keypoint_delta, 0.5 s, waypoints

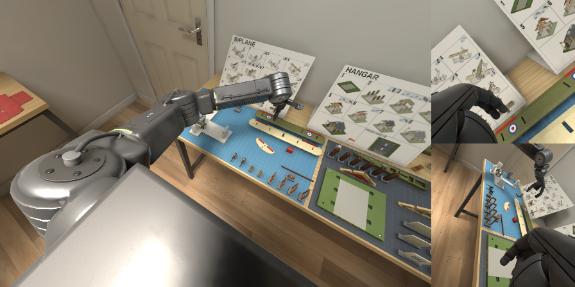R 510 386 -102, 0 100 0, -46 0 89, 28, tips 12 12 105, 13 67 105, 5 37 62, -9 34 55, -18 33 50. L 260 467 468, 6 100 -1, -54 3 -84, 64, tips 13 -1 105, 20 -77 105, 5 -78 105, -8 -34 56, -18 -33 50. Base. Head 32 56. Camera 1429, 0 83 55, 100 0 0

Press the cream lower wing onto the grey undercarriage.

R500500500502500496498500504t500500500i500500500m500500500r500500500l500500500 L578603484488499506483502499t500500500m500500500r500499499l500500500 B500500500
